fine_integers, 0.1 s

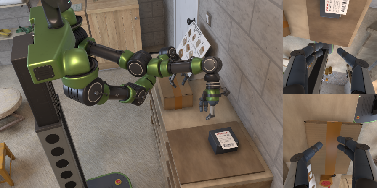R 641 162 159, -4 -4 -100, -100 4 3, 38, tips 0 -28 145, 12 26 147, -12 27 146. L 590 -282 306, -11 12 -99, -12 -99 -11, 36, tips 0 27 146, 12 -26 147, -12 -26 147. Base. Camera 94 -1144 1193, 18 77 -61, 95 -29 -8
64122,16177,15855,21401,-22263,58,3772,0,-2814,14537,1151,2648,14662,-1152,2687,14617,59012,-28218,30566,-30131,1676,1849,3553,0,2691,14563,1152,-2581,14683,-1151,-2564,14690,0,0,0

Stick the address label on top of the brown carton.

64164,16246,15811,21387,-22250,73,3788,0,-2807,14541,1151,2649,14614,-1152,2644,14610,59061,-28132,30560,-30146,1677,1858,3540,0,2723,14587,1151,-2617,14691,-1151,-2562,14697,-619,-4827,5
